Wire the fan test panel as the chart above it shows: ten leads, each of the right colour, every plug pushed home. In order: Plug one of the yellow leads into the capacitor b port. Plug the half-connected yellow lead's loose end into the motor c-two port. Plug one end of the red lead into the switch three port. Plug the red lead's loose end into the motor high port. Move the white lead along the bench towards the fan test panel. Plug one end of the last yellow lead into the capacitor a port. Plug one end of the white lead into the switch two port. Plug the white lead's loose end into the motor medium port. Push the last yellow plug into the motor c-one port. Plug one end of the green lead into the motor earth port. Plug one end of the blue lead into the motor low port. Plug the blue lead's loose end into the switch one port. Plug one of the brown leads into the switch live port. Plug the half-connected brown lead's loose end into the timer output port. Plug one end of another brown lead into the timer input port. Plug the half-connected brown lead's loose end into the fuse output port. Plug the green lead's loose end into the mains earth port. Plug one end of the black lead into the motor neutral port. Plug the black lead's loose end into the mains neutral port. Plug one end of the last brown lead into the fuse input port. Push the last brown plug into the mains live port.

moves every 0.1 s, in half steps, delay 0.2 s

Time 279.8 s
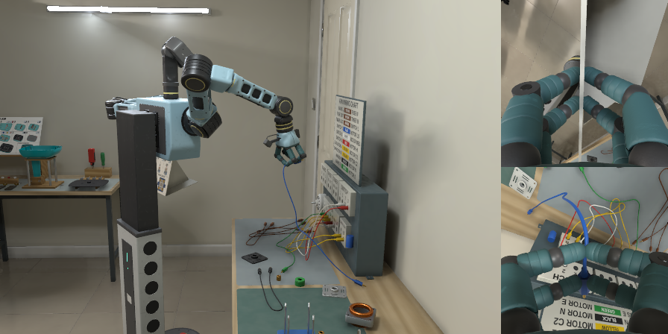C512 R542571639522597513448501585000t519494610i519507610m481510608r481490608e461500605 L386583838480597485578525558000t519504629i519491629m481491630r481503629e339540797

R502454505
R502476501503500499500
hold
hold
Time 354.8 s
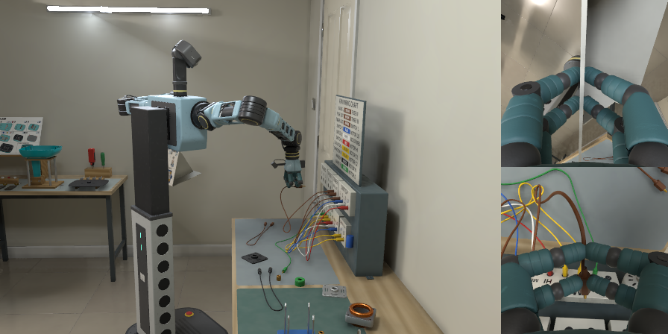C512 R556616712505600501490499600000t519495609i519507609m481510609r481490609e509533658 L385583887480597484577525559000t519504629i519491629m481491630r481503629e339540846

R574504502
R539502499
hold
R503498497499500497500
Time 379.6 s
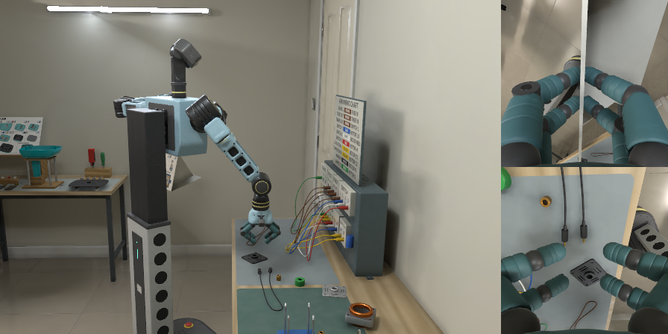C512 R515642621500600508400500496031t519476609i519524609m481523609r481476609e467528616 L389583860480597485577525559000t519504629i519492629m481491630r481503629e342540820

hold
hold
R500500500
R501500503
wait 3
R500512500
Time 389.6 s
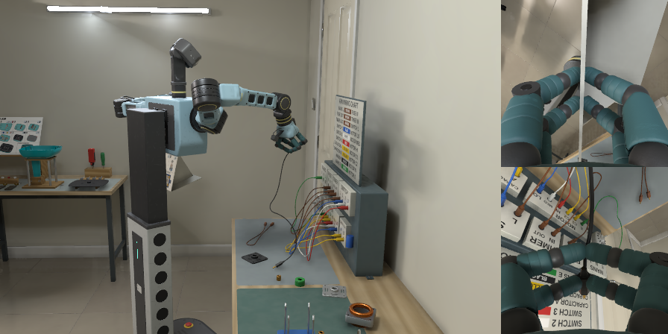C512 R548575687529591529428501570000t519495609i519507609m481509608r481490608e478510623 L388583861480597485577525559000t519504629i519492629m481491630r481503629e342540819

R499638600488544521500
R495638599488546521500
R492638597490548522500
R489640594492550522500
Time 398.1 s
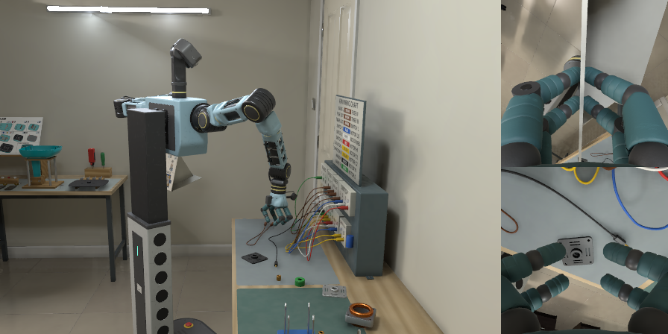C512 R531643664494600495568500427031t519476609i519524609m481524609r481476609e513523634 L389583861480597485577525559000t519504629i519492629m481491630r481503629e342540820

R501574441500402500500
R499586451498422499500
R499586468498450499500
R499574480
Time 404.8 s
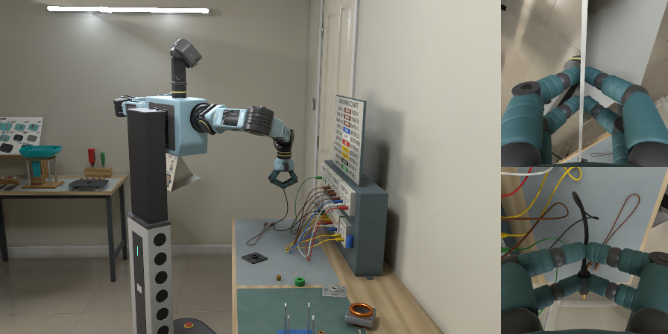C512 R539612707500600506400500509000t519495610i519507610m481509608r481490608e515539633 L389583861480597485577525559000t519504629i519492629m481491630r481503629e342539819

R500486604498622499500
R504486608498622499500e552604607
R512488611500620500500
R525492616500616500500
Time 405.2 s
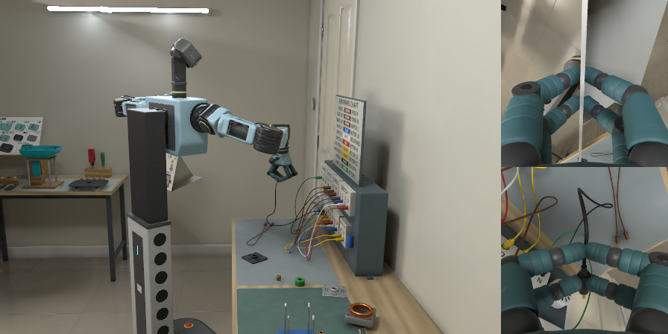C512 R539610723503600504428500569000t519495610i519507610m481509608r481490608e523557646 L389583861480597485577525559000t519504629i519492629m481491630r481503629e342539819

R545502613501604498500
R578518600501586498500
R607534578501562498500
R629544548501538498500e515502580
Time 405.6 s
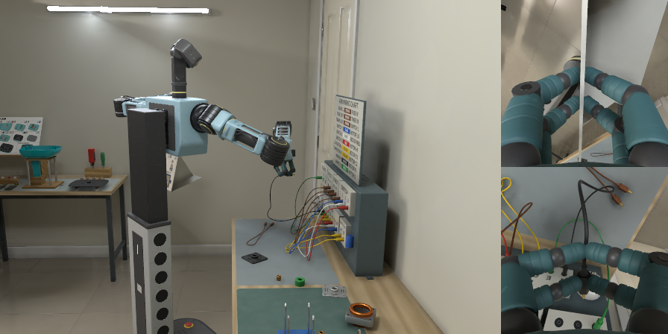C512 R546610741504600501478500598000t519495610i519507610m481509608r481490608e529568667 L389583861480597485577525559000t519504629i519492629m481491630r481503629e342540819

R632542524
R616528505
R586514498
R551504495
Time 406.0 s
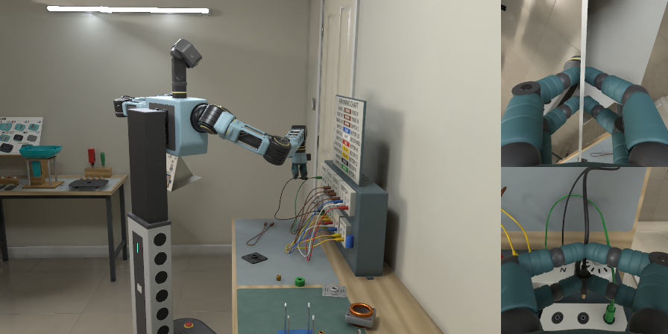C512 R566616748504600499495501600000t519495610i519507610m481509608r481490608e531568679 L389583861480597485577525559000t519504629i519492629m481491630r481503629e342540819

hold
hold
hold
hold
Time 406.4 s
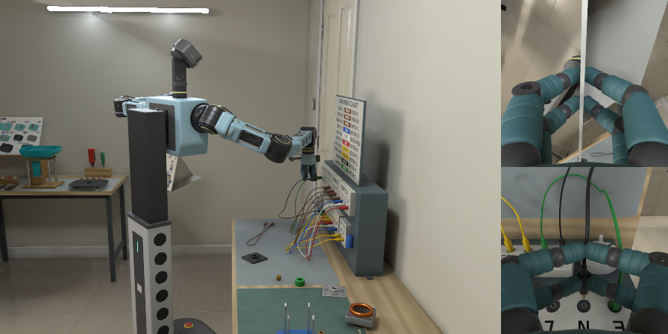C512 R572617748505600500495500600000t519495610i519507610m481509608r481490608e532567682 L389583861480597485577525559000t519504629i519492629m481491630r481503629e342540819

hold
hold
hold
R500500496
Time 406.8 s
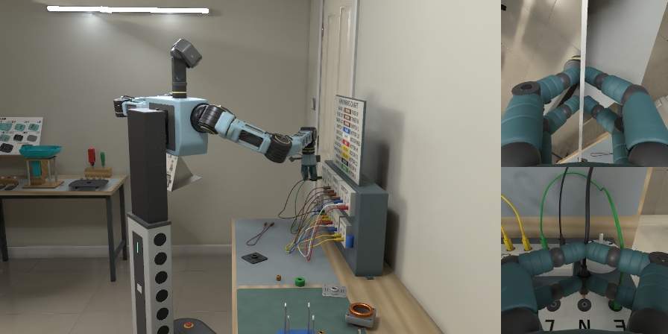C512 R572617748505600500495500600000t519495610i519507610m481509608r481490608e532567681 L389583861480597484577525559000t519504629i519492629m481491630r481503629e342540819

hold
R503500497503496499500
R506500496
R510500497
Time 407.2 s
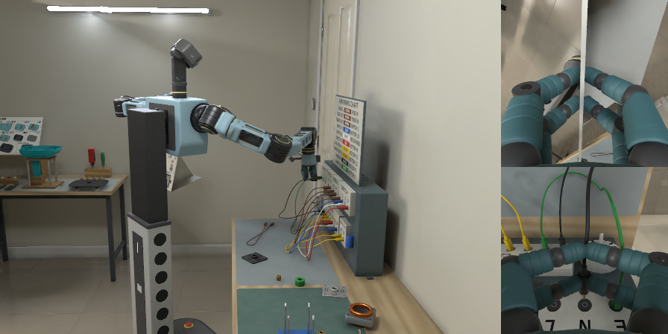C512 R572617748505600500494500600000t519495610i519507610m481509608r481490608e532567681 L389583861480597484577525559000t519504629i519492629m481491630r481503629e342540819

R511500498500498500500
R513500499
R515500499
R516498497
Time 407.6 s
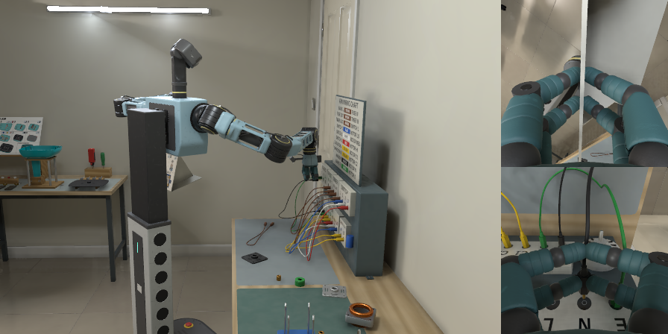C512 R574617748505600501493500600000t519495610i519507610m481509608r481490608e532567682 L389583861480597485577525559000t519504629i519492629m481491630r481503629e342540819

R516498497
R514498497
R514500497
R516500497
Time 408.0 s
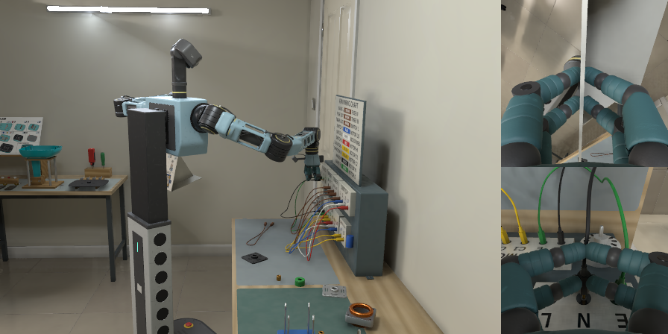C512 R576617748505600501493500600000t519495610i519507610m481509608r481490608e532566683 L389583861480597484577525559000t519504629i519492629m481491630r481503629e342540819

R516500497
R518500498
R518500498
R520498497
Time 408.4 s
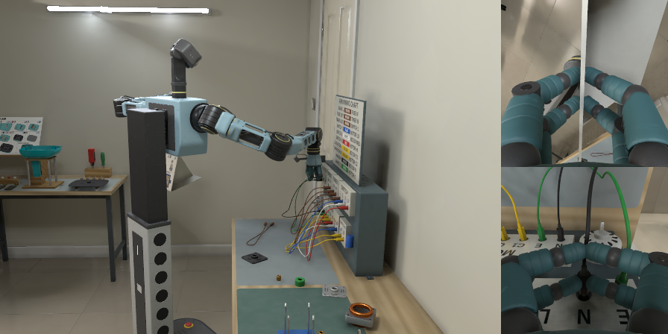C512 R578617749505600501493500600000t519495610i519507610m481509608r481490608e532566685 L388583861480597485577525559000t519504629i519492629m481491630r481503629e342540819

R520500497
Lt500481488m500537470
R512500496
hold
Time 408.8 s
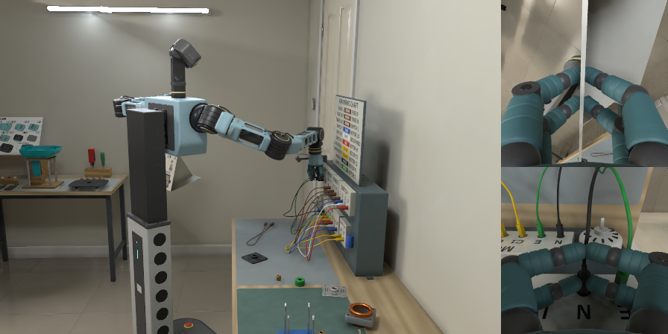C512 R580617749506600500493500600000t519495610i519507610m481509608r481490608e533565686 L388583861480597485577525559000t519504629i519492629m481491630r481503629e342540819

hold
R503500497
R495500496t500501496i500495495m500497497r500504497
R493500495t500493499i500504499m500503500r500498500
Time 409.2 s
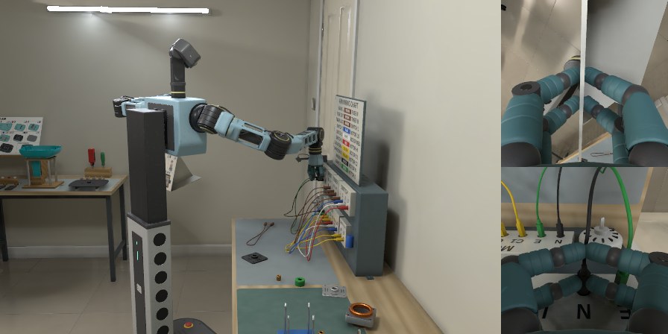C512 R580617749506600501492500600000t519495610i519507610m481509608r481490608e533565686 L388583861480597484577525559000t519504629i519491629m481491630r481503629e342540819

R493498495t500489500i500509500m500507501r500494501
R495486496t500490501i500510501m500507502
R489470496m500507501r500494501
R462458494t500498500i500503500m500503501r500498501
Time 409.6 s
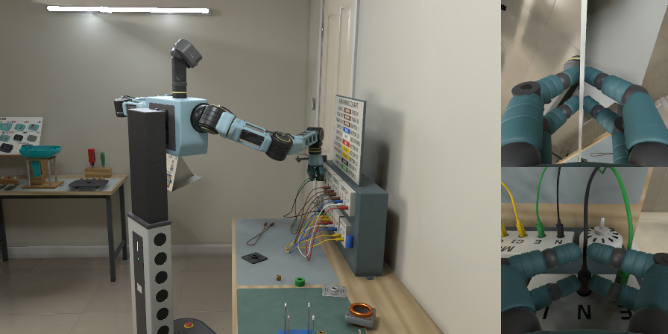C512 R580617749506600501493500600012t519486609i519513609m481514609r481486609e533566685 L389583861480597484577525559000t519504629i519491629m481491630r481503629e342540819

R428454492t500495500i500506500m500506500r500494500
R388462490500498500500t500493500i500508500m500507500r500493500
R361476489500496500500
R349500488500486500500
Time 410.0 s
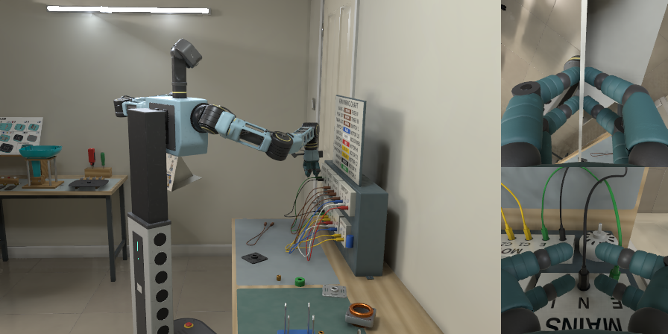C512 R571610748507600501492500600024t519480609i519520609m481520609r481480609e533565680 L389583861480597484577525559000t519504629i519491629m481491630r481503629e342540819

R350526491499474502500
R366556493499456502500
R386580498499440504500
R412598501501428503500
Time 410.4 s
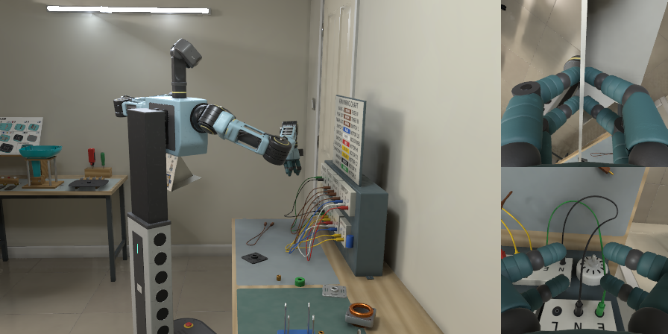C512 R548612747508600502481500598031t519477609i519524609m481524609r481476609e530569672 L388583861480597484577525559000t519504629i519491629m481491630r481503629e342540819

R430610504501420503500
R449616505502418501500
R459620506502418501500
R465622508502418501500
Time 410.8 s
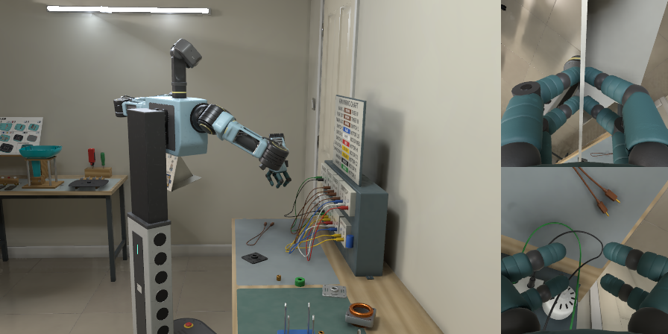C512 R535629748506600504443500582031t519477609i519524609m481524609r481476609e527574670 L389583861480597484577525559000t519504629i519491629m481491630r481503629e342540819

R469626508503422499500
R476626508503434499500
R482622504503448499500
R489602502503468499500
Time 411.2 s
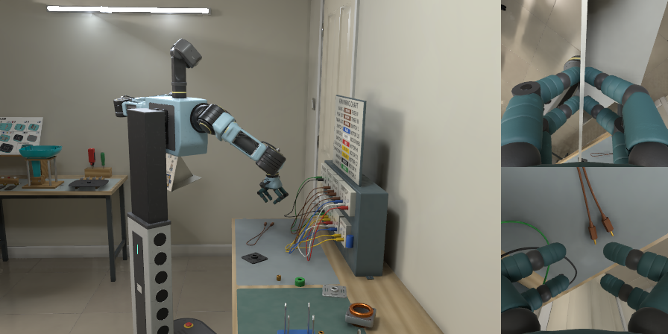C512 R530649750503600506414500551031t519477609i519524609m481524609r481476609e524579672 L389583861480597485577525559000t519504629i519491629m481491630r481503629e342540819

R494580498
R499550497
hold
hold
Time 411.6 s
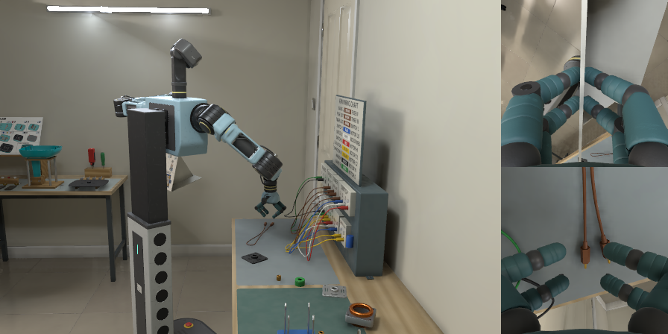C512 R529663751503600507408500538031t519477609i519524609m481524609r481476609e521583674 L389583861480597485577525559000t519504629i519491629m481491630r481503629e342540819

hold
hold
hold
hold
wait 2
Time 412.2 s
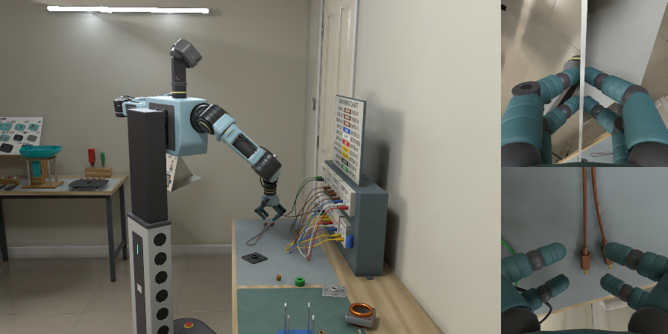C512 R529665751503600508408500539031t519477609i519524609m481524609r481476609e521584675 L389583861480597484577525559000t519504629i519491629m481491630r481503629e342540819

R501498498
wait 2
R499514497t500505500i500495500m500495500r500505500
R496528499500498500500
R496544499t500505500i500495500m500495500r500505500
R496548499t500505500i500495500m500495500r500505500
R499544497t500502499i500498499m500498499r500502499
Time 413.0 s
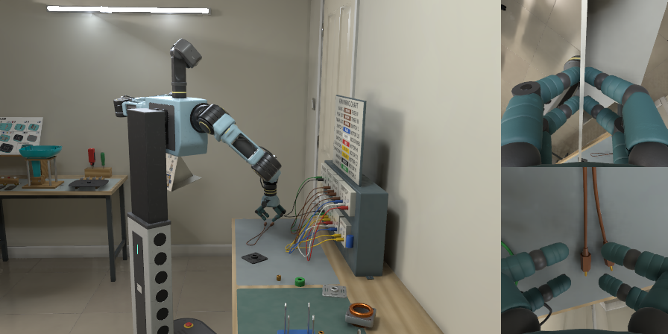C512 R529667751503600508408500538024t519481609i519520609m481520609r481480609e520585676 L389583861480597484577525559000t519504629i519491629m481491630r481503629e342540819

R499534497t500504498i500494497m500495497r500505497
Rt500501499i500498499m500498499r500502499
Rt500503499i500495498m500495498r500504498
Rt500504501i500496502m500497502r500503502
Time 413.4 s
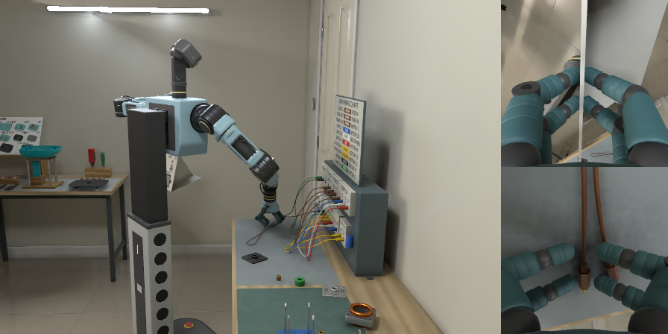C512 R529674751503600507407500538015t519485608i519516608m481516608r481484608e518587678 L389583861480597484577525559000t519504629i519491629m481491630r481503629e342540819

Rm500497502r500503502
Rt500504501i500497502m500497502r500503502
R501502496t500505501i500496501m500496501r500504501
Rt500505500i500495500m500496500r500505500
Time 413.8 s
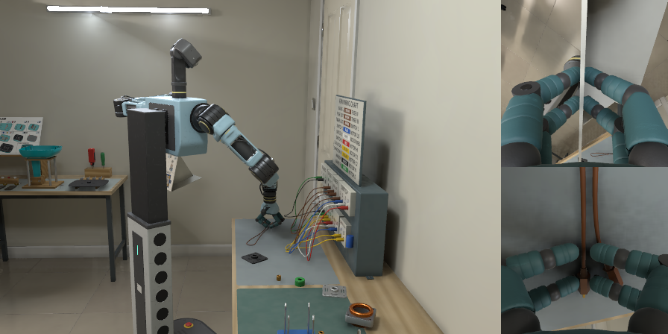C512 R529674751503600508407500538007t519489609i519512608m481512608r481488609e518587678 L388583861480597484577525559000t519504629i519491629m481491630r481503629e342540819

Rt500505500m500501500r500500499
Rt500505500i500495501m500501500r500499500
Rt500505500
Rt500502499i500499500m500499500r500501500
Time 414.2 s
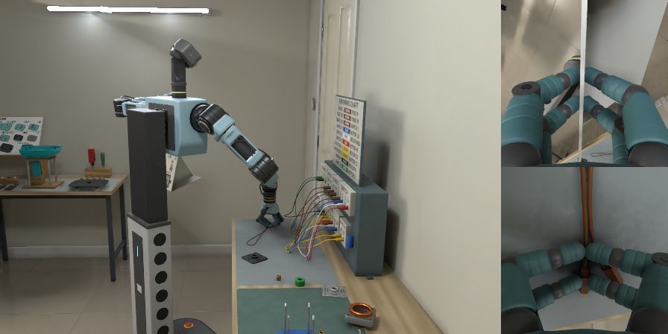C512 R529674751503600508407500538000t519494610i519508609m481511609r481489609e518587678 L388583861480597484577525559000t519504629i519491629m481491630r481503629e342540819

Rt500503497i500495497m500495498r500506497
Rt500504496m500494497
hold
Ri500495497r500505497
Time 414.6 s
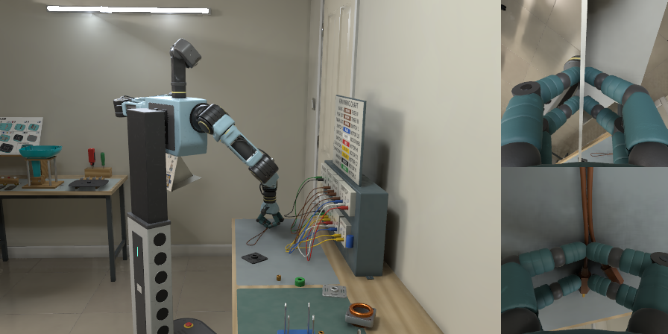C512 R529674751503600507407500538000t519495610i519508609m481510609r481490609e518587678 L388583861480597484577525559000t519504629i519491629m481491630r481503629e342540819

Ri500494497m500495497
Rt500504496i500493496m500494496r500506496
Rt500505496r500507496
Ri500492495m500493495r500508495
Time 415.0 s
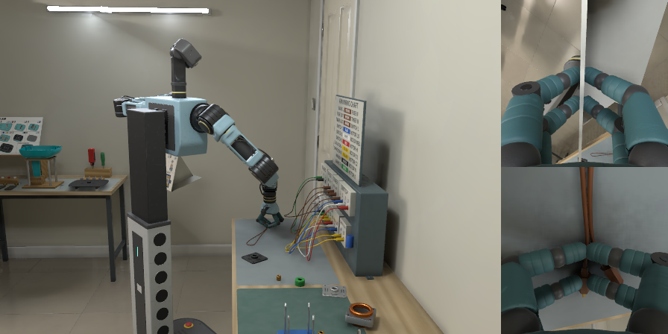C512 R529674751503600508407500538000t519495610i519508609m481510609r481490609e518587678 L388583861480597484577525559000t519504629i519491629m481491630r481503629e342540819

Rm500492495
Rt500506495i500491494r500509494
R501492496m500491494
R501476498i500490493m500490493r500510493
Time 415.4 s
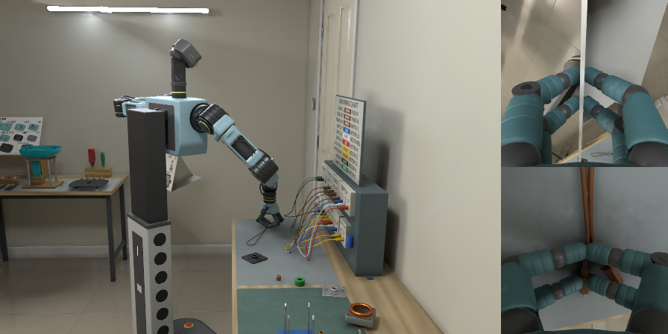C512 R529674751503600508407500538000t519496609i519508608m481510609r481490609e518587678 L389583861480597484577525559000t519504629i519491629m481491630r481503629e342540819

R501446498e518478487
R499414497e525466479
R502384488500510500500
R506364477500520500500
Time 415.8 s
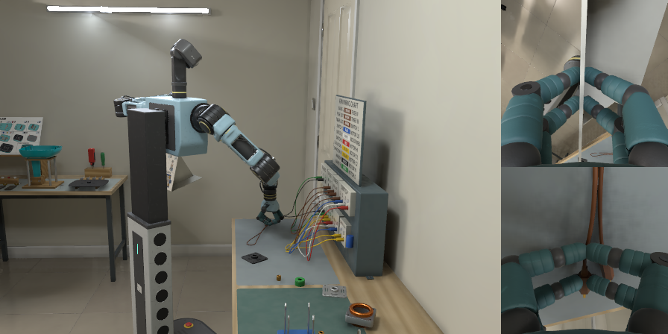C512 R529668751503600508407500538000t519496609i519508608m481509609r481490609e520585676 L389583861480597484577525559000t519504629i519491629m481491630r481503629e342540819

R515358459497538501500
R522364442497554501500
R528378429497568503500
R533388423497576503500
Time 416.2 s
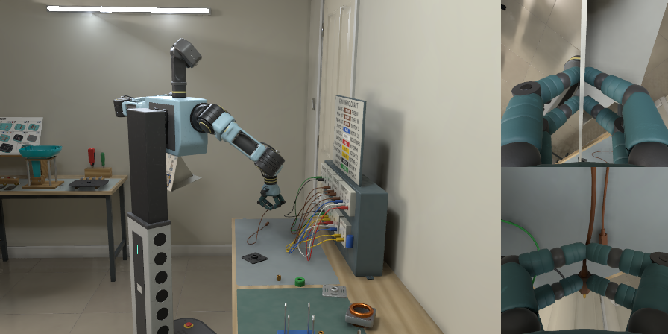C512 R531646746505600507415500553000t519496609i519507608m481509609r481491609e524577667 L389583861480597484577525559000t519504629i519491629m481491630r481503629e342539819

R536398420497582503500
R541404417497584503500
R550410418499586504500
R562414420499584504500
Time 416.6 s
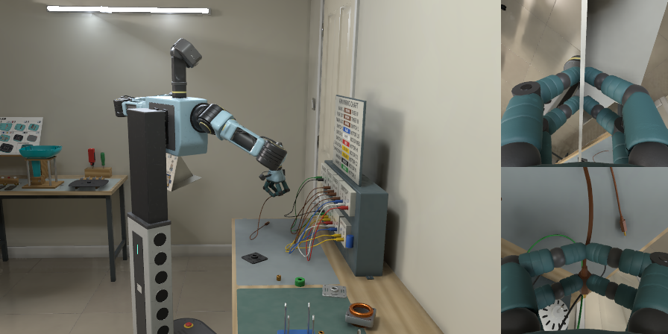C512 R536629734506600504445500583000t519496609i519507608m481509609r481491609e525568656 L389583861480597484577525559000t519504629i519491629m481491630r481503629e342539819

R585428431499576502500
R612448446499562502500
R632474466499542502500
R640494484
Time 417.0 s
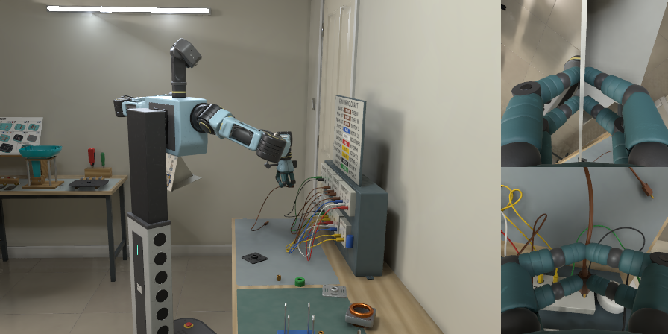C512 R548617723506600501484499599000t519496609i519507608m481509609r481491609e524560649 L389583861480597484577525559000t519504629i519491629m481491630r481503629e342539819

R625504495500510500500
R601506499
R565502498
R535500498
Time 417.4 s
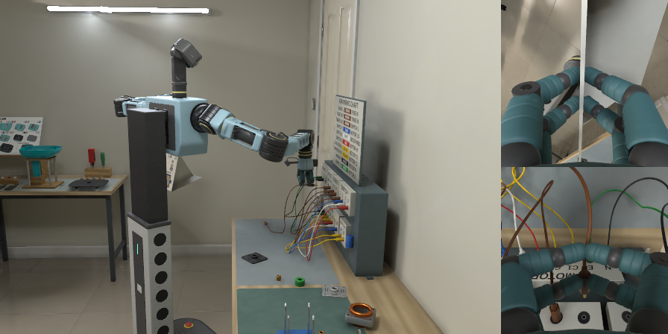C512 R569617722504600501494499600000t519496609i519507608m481509609r481491609e527562655 L389583861480597485577525559000t519504629i519491629m481491630r481503629e342539819

hold
hold
hold
hold
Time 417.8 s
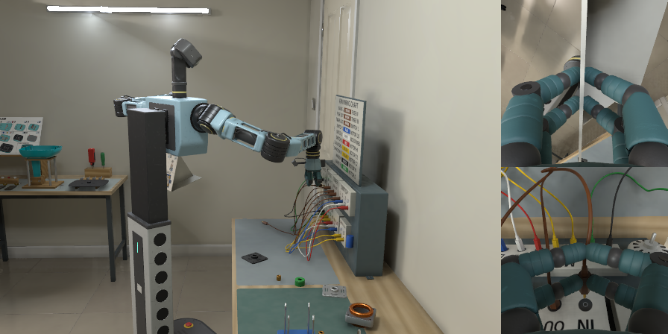C512 R573617722505600501494500600000t519496609i519507608m481509609r481491609e528562658 L389583861480597485577525559000t519504629i519491629m481491630r481503629e342539819

hold
hold
hold
hold
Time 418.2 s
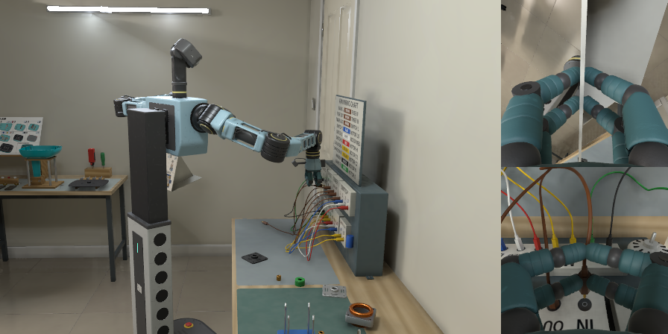C512 R574617722505600501494500600000t519496609i519507608m481509609r481491609e528563658 L389583861480597484577525559000t519504629i519491629m481491630r481503629e342539819

R503500499499500497500
R506500500500500496500
R511500500
R513500499500500496500
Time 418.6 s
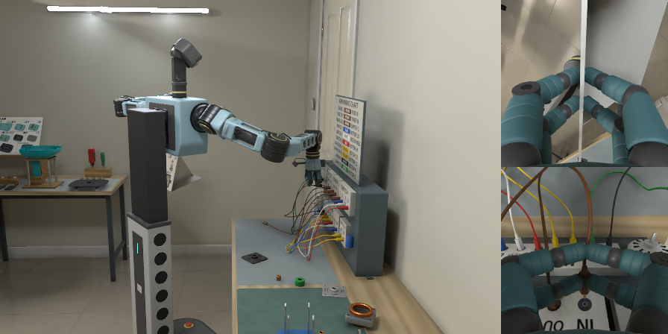C512 R574617722506600500494500600000t519496609i519507608m481509609r481491609e528563658 L389583861480597485577525559000t519504629i519491629m481491630r481503629e342539819

R515500499
R516500497
R516498497
R515498499
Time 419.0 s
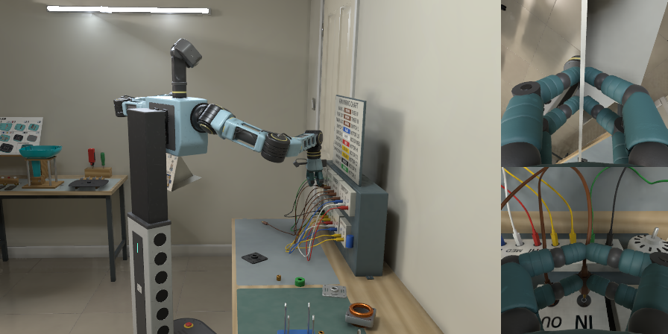C512 R576617722508600500494501600000t519496609i519507608m481509609r481491609e529563659 L389583861480597485577525559000t519504629i519491629m481491630r481503629e342539819

R515498499
R515500499
R516500497
R518500498
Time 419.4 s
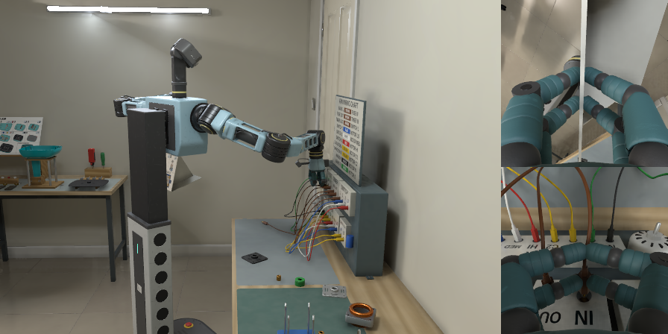C512 R579617722508600500494500600000t519496609i519507608m481509609r481490609e529563661 L388583861480597485577525559000t519504629i519491629m481491630r481503629e342539819

R518500498
R520500499
R520500499
hold
